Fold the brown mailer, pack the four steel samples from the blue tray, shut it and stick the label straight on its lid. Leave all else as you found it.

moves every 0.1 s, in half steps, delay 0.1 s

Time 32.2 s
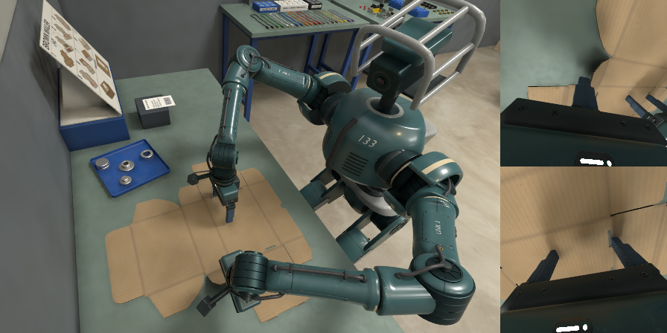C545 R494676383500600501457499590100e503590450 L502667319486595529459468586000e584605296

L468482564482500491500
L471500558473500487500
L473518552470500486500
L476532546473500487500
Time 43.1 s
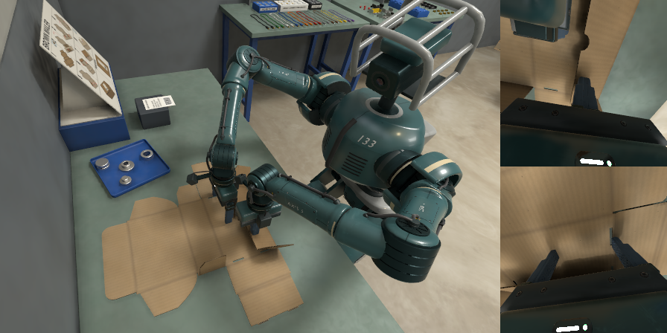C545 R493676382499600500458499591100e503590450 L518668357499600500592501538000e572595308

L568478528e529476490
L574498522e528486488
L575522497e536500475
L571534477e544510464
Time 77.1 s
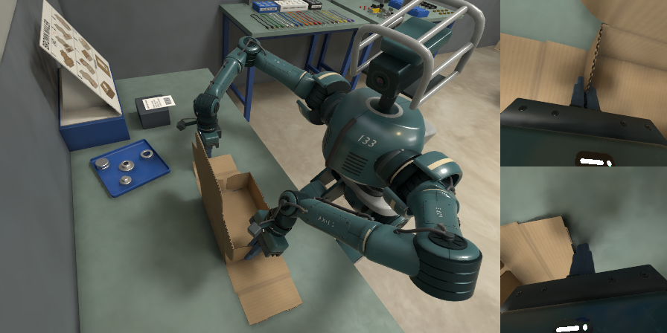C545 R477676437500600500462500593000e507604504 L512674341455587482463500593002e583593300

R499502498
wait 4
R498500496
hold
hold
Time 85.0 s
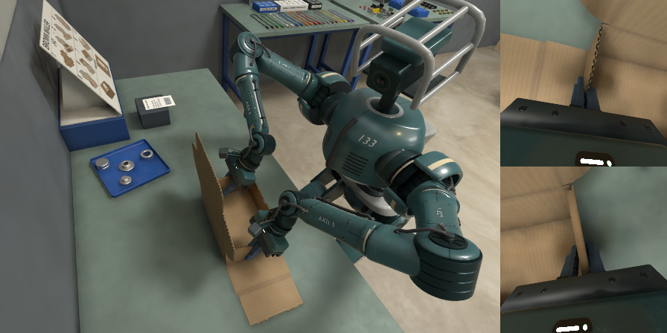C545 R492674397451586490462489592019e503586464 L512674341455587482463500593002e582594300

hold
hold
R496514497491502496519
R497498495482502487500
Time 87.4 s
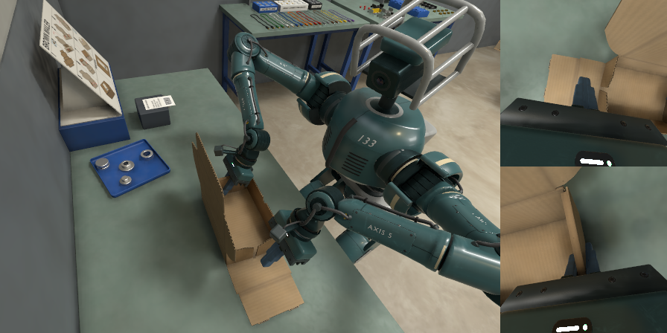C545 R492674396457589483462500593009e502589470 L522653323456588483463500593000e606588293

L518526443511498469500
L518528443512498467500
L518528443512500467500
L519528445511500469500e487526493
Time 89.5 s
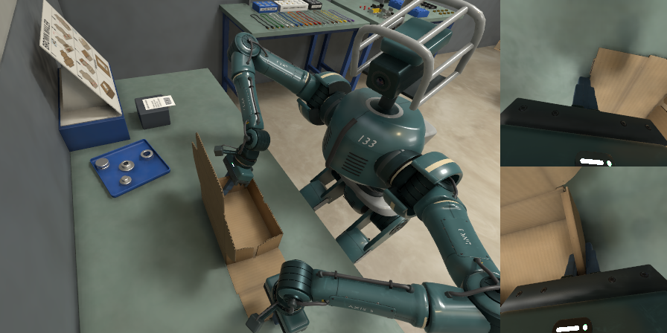C545 R492674396457589483462500592009e502589470 L531677302500600499462501592000e603604288

L495502507
L495496507
L496488509
L496478509
L494470514
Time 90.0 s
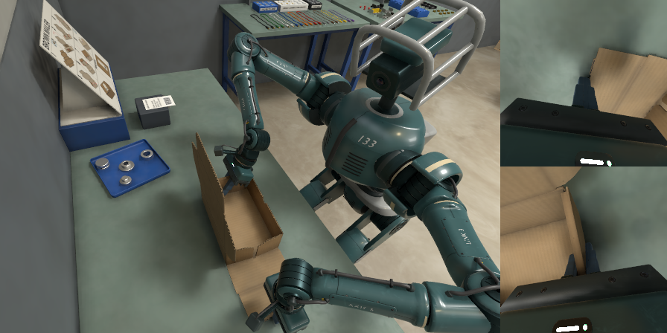C545 R492674396457589483462500592009e502589470 L531675302501600499462501592000e603604289

L491464518
L490464521
L490468523
L490474523
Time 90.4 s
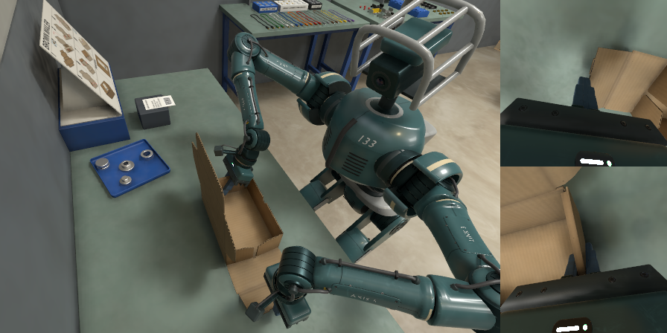C545 R492674396457589483462500592009e502589470 L530668305500600499461501592000e603601289

L491482518
L502508490
L513536464e520512492
L512556467
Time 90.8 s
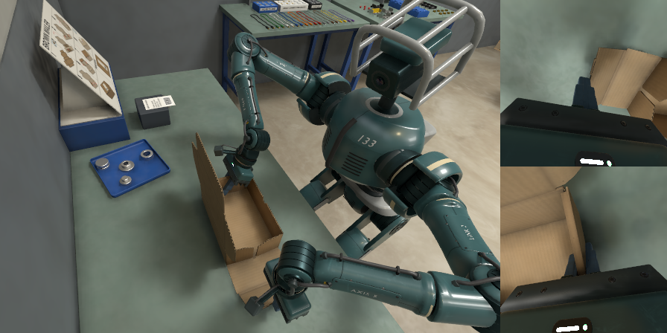C545 R492674396457589483462500592009e502589470 L531667305500600499462501592000e602601289

L502562483
L499542494
L499514498
hold
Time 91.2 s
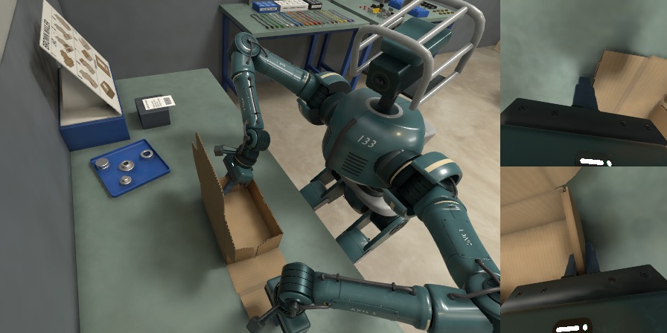C545 R492674396457589483462500592009e502589470 L532676301500600500462500592000e604605288

hold
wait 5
L497500508
L495498516503500501500
L492488515514500506500
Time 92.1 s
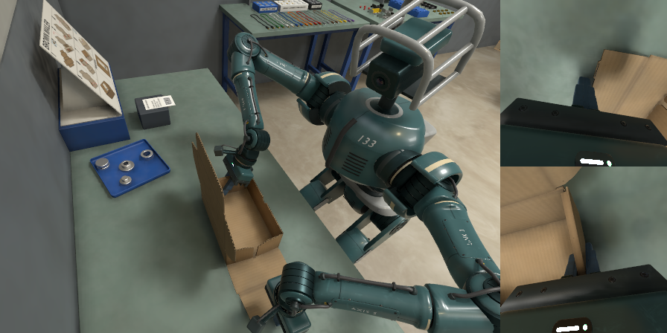C545 R492674396457589483462500592009e502589470 L532676303500600500462500593000e604604288

L493480513529500512500
L493478513534500514500
L492482515534500514500
L489494519534500514500
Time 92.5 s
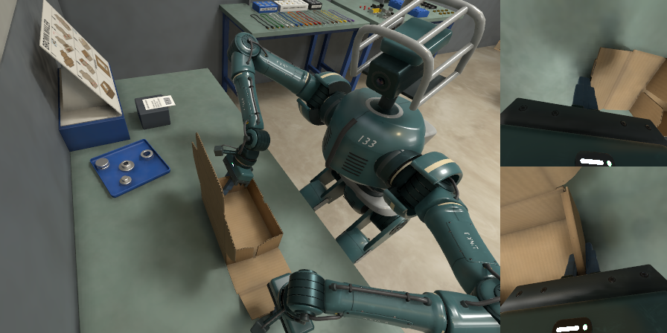C545 R492674396457589483462500592009e502589470 L531672304493598517462482591000e609607287

L488508524537500515500
L485520532537502515500e509524495
L483526536536502513500
L482516539534500514500
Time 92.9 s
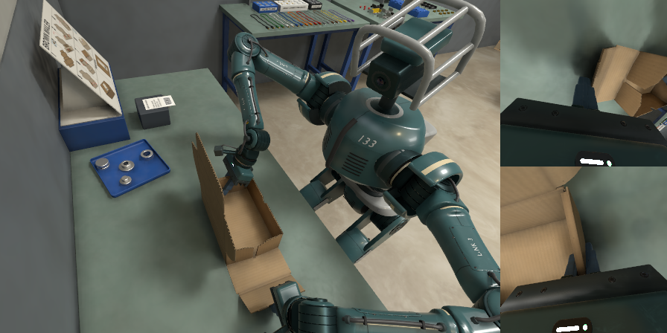C545 R492674396457589483462500592009e502589470 L529673309483589542466455582000e613612285

L479512551534500514500
L477502557528500510500
L481476541521498510500
L483454538514494511500
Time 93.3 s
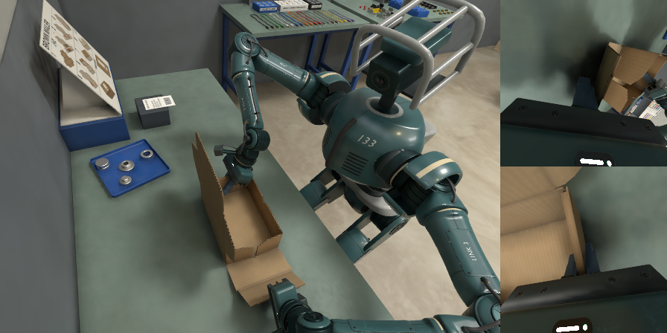C545 R492674396457589483462500593009e502589470 L525674318474574562472433569000e613617285

L482444539509490513514
L484452535506490512500
L487468527503492510527e507486501
L489474522501494506500
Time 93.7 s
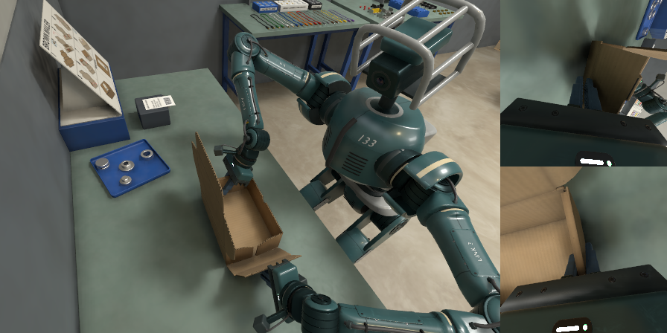C545 R492674396457589482462500593009e502589470 L522663326464566565474425561010e616617285

R497518499501500502500 L489474522498494505523
L490478521496494506500
L490482521496494505520
L491492522495494503500
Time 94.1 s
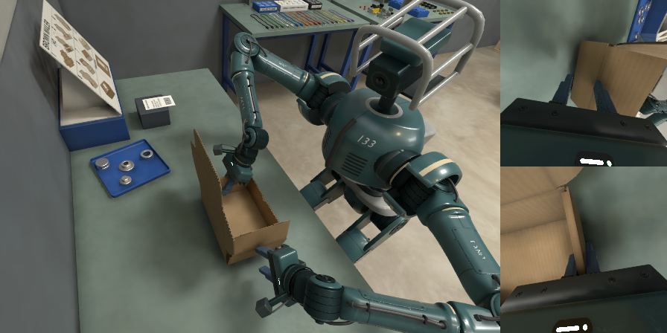C545 R492674396459589479461504592009e502589472 L520658331457566562475425562042e617614285

L489500526490492503511
L489508526485492501500
L488514524482492500493
L481516532475492499500
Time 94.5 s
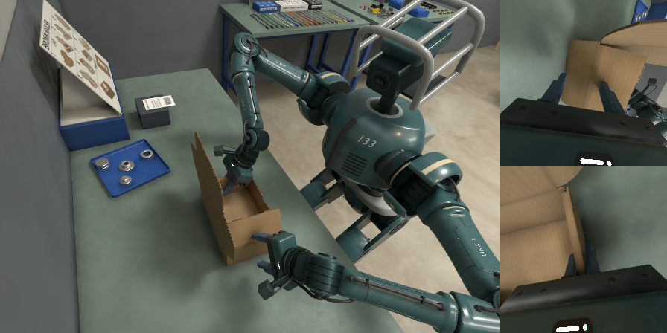C545 R492674396458589482462501592009e502589470 L518657336452569554473430566062e615611285

L476516541470492498500
L482522534470492498500
L489526519468492499500e455454521
L495526507468494499500e458454524
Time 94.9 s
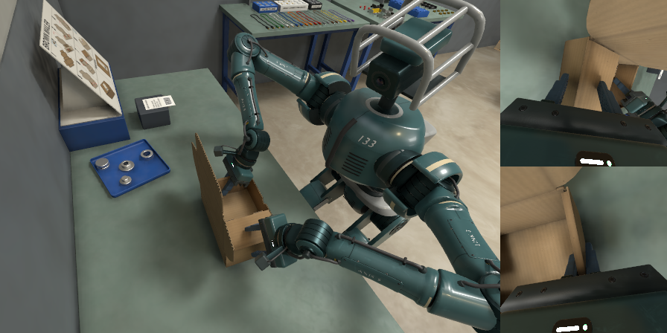C545 R492674396457589483462500593009e502589470 L514660344450579536468445577054e606603288

L497526504468494499496e460464523
L498528501468494499500e456470525
L498530501469496496494
L497530499470498493496
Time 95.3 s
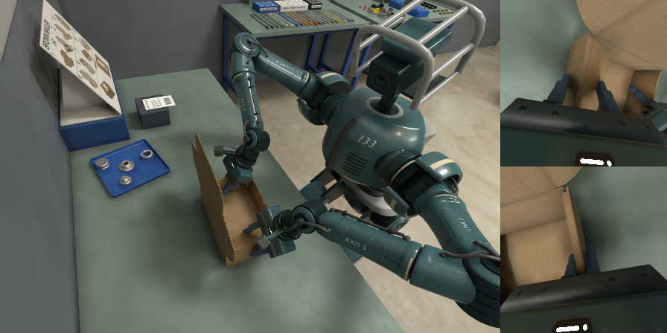C545 R492674396457589483462500593009e502589470 L513664345448585513464465587051e597594293

L498532501470498493494
L498532496469498491500
L500526496474500489497
L499520498485500492500
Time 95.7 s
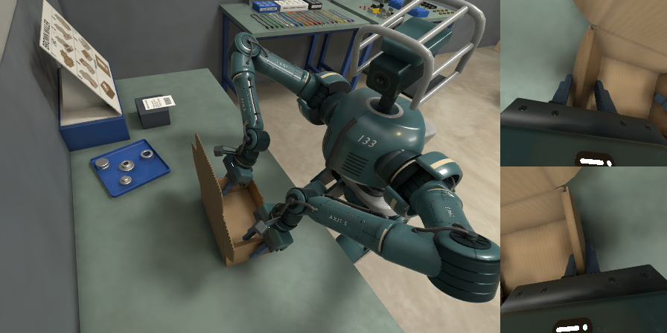C545 R492674396457589483462500593009e502589470 L513669344452587491462489592040e586589300

hold
hold
hold
hold
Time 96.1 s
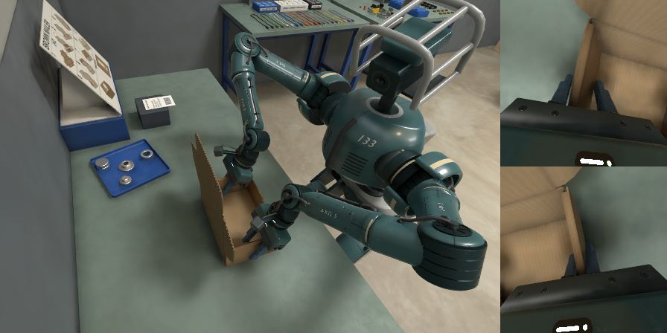C545 R492674396457589483462500593009e502589470 L513671344455588485461496592042e583589302

hold
L496504493496502497488
L494508488493502495476
L495506487
L500504487497500499490
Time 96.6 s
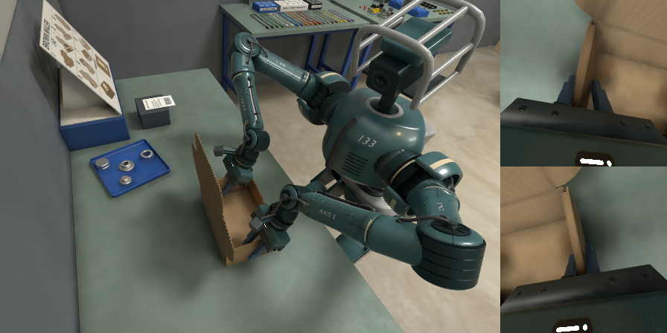C545 R492674396457589483463500593009e502589469 L513672343457588483462499593028e582589303

L502506486497500499490
L502506486495500498490e504508494
L503506480492500497490e503514492
L504508482491500496492e498510496
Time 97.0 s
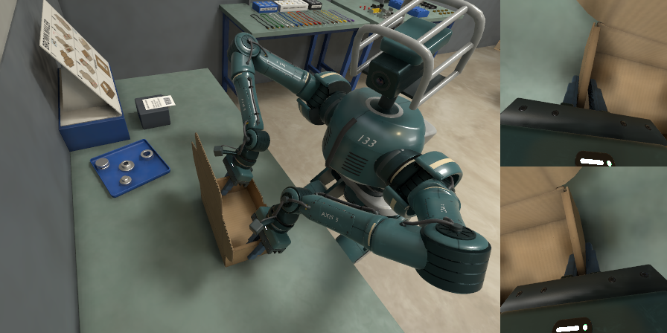C545 R492674396457589483463500593009e502589469 L513671341456588484463498593016e584590301

L502508483491498496493e493504504
L501508488494498496495e493502504
L501508488495498498495
hold
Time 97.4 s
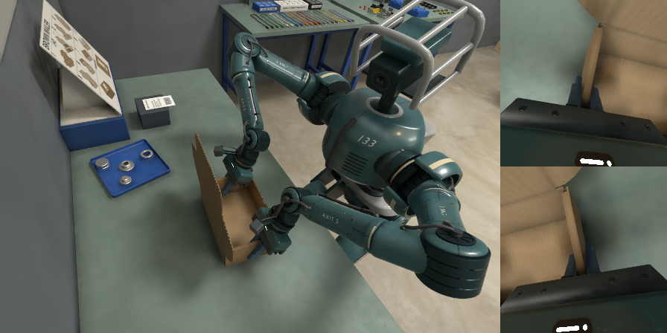C545 R492674396457589483463500593009e502589469 L514671340456588482463501593009e584591300

hold
L499506489484498499510
L499504489473498500500
L498504492479498502500
hold
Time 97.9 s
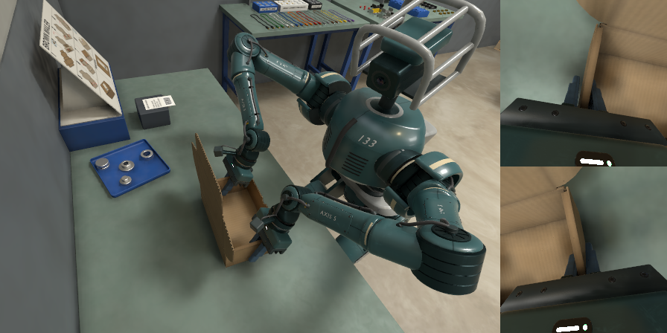C545 R492674396457589483462500593009e502589469 L514672339457586475463509592019e582590302

L499508498
L497516499497500499500
L499520498
L499524498
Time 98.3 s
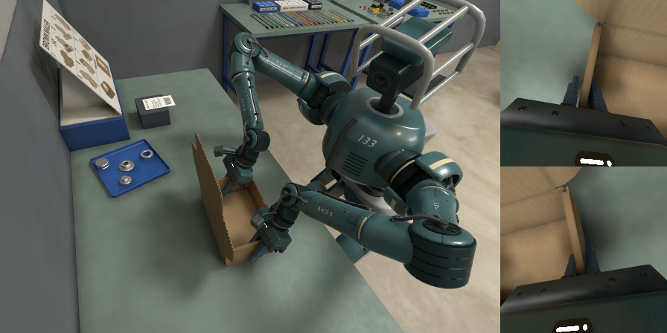C545 R492674396457589483462500593009e502589469 L514672339456585471463512592019e580590304

L499530498
L499534498
hold
L496534497
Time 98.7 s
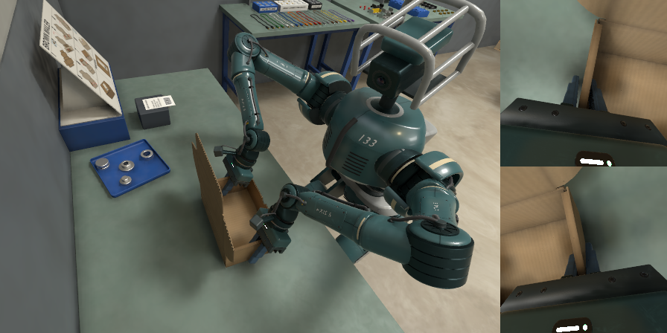C545 R492674396457589483462500593009e502589469 L514673340457586472463512592019e579591304

hold
hold
L496514500511498503519
L493498504522498504500
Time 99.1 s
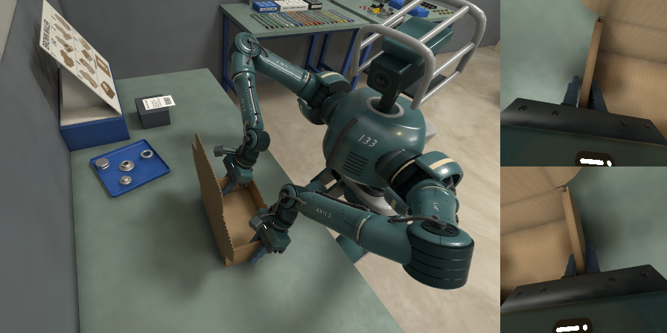C545 R492674396457589483462500593009e502589469 L514674340458587473463511592019e579591303

R497518504 L491494500515500508500
L493496499505500506500
hold
hold
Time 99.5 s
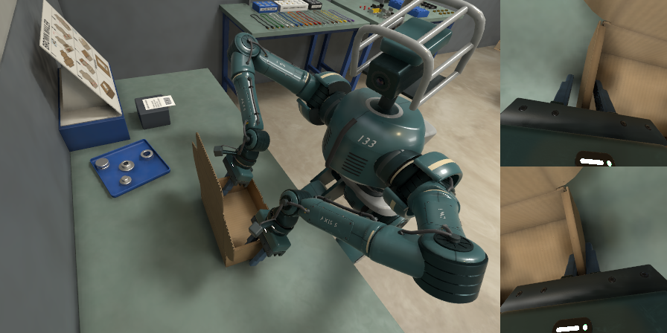C545 R492674396457589482462500593009e502589470 L514673340457588483462500593038e584593300

hold
R499498503499498503521 L513470504500500500492e517476502
R505476504 L528438510
R518442509499500503500e519464519 L534418514
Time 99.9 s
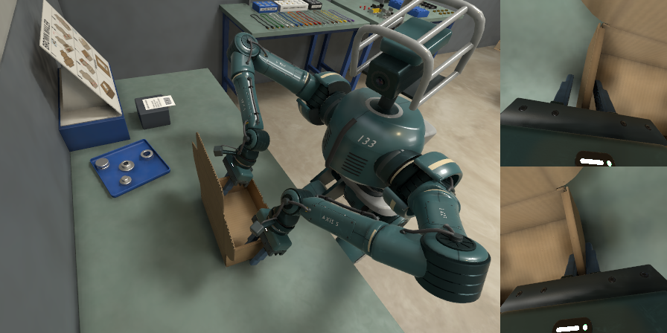C545 R492674396458589483462500593010e502588470 L515670341456588483462500593034e586591300

R533420512e527452527 L540418513499502498500
R539416518500500500500e531454534 L555436501502500495500
R536422526501500497500 L570454487504498491500
R531444552504500494500 L581468474505498488500
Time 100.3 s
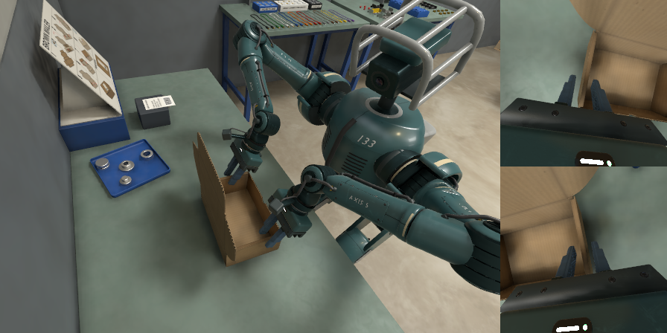C545 R498658399457588482462500593030e508580476 L524653342458589483462500593030e597583299

R524466578505498488500 L586476470506498486500
R521476588506498486500 L586478470505498484500
R522478590507498487500 L587478469505498484500
R522480590507498487500e539532597 L589480468505498484500e586534483
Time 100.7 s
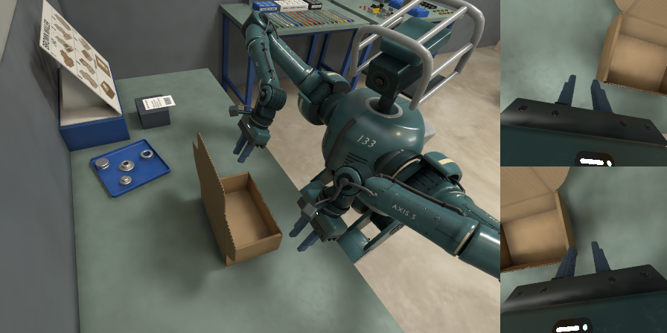C545 R504648414463592484461500592030e513580495 L543646336466593486461499592030e616587293

R520480591506498486500e542540595 L587480469505498484500
R521480593506498486500 L587480469505498484500
R521480593507498487500 L581480470506498486500
R522480592509498486500 L551488481504498491500
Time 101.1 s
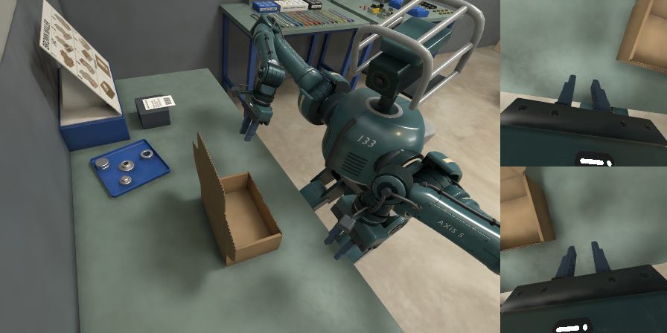C545 R509643434473595487459501591030e522589516 L562641329477597490460500592030e634597290

R520482587507498487500 L517498494500498496500
R511490553504498491500
hold
hold
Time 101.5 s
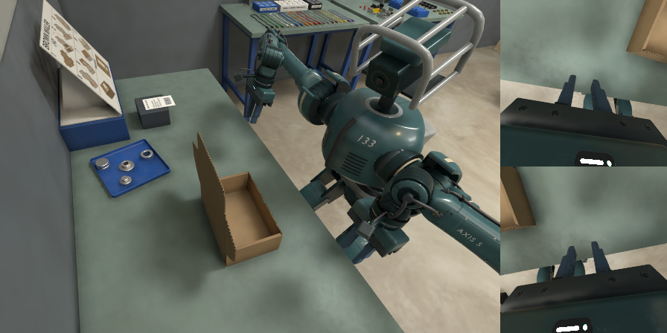C545 R513640451481598490457501591030e530603529 L569639327481598491459500591030e639602289

hold
R499500503
hold
hold
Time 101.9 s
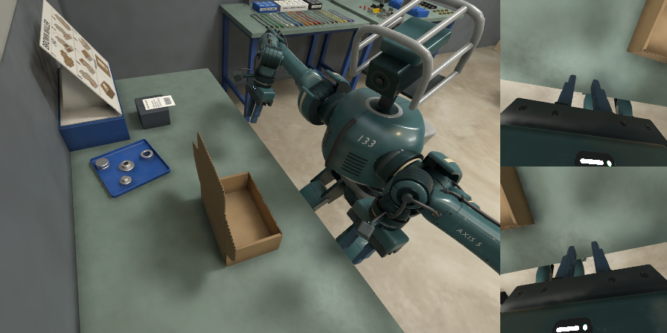C545 R513640451481598491458500591030e530603528 L569640327481598491459500591030e639602289

L502498499
hold
L500500500
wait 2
B500499502
B499495506
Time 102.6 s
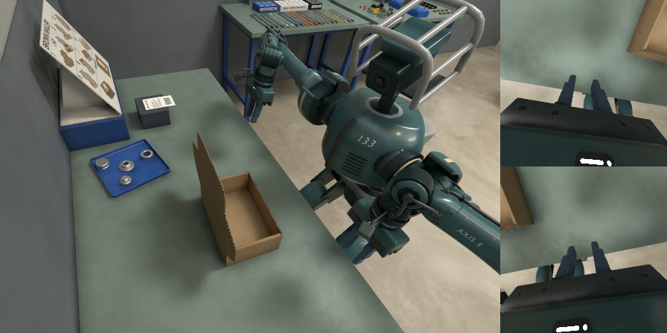C545 R513640451481598491458500591030e530603529 L569639327481598491459500591030e639602289

B497489513
B496484520
B496479526
B495475532
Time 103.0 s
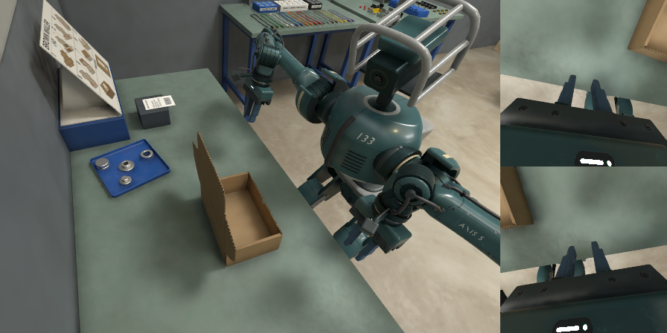C545 R511640452482598491454500589030e525603530 L572639330481598491455500589030e643602295

B494471537
B494469540
B494467542
B493465544
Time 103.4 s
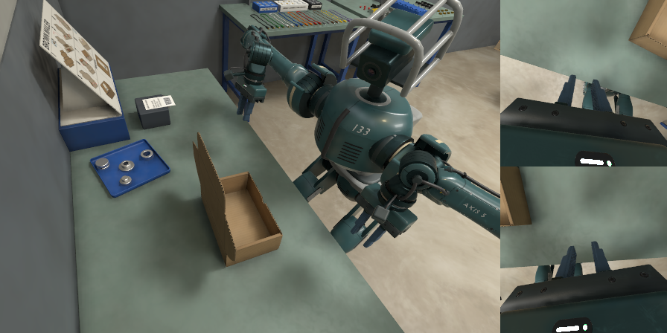C545 R505639453483598489445500583030e510603532 L579639339482598489446500584030e654602312

B493464546
B493464545
B494466543
B494468541
